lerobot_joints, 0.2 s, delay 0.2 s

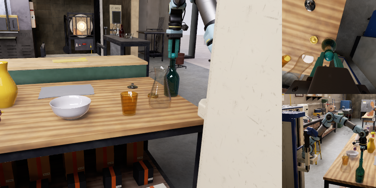R joints 79 31 -28 86 15 67 -26, 88 -695 227, 0 0 -100, -99 -12 0, 30. Torso joints 626. Camera 694 477 415, -32 -90 -30, -94 33 2
{"j1.pos": 78.5, "j2.pos": 30.7, "j3.pos": -27.7, "j4.pos": 85.8, "j5.pos": 15.0, "j6.pos": 67.1, "j7.pos": -25.9, "grip.pos": 37, "t1.pos": 626.0}

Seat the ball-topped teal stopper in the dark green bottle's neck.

{"j1.pos": 78.6, "j2.pos": 30.9, "j3.pos": -27.7, "j4.pos": 85.8, "j5.pos": 15.1, "j6.pos": 66.9, "j7.pos": -25.9, "grip.pos": 55, "t1.pos": 626.2}
